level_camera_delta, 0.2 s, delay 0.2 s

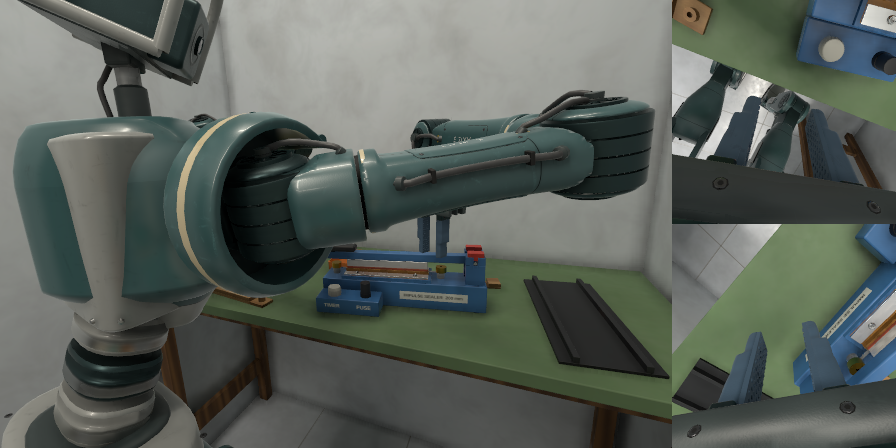R 175 207 632, 0 100 0, -53 0 85, 32. L -87 207 734, 0 100 0, 96 0 -29, 40. Base. Camera 391, -1 23 97, 100 6 0

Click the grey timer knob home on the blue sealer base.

R500500500 L497497499500500500500 B500500500
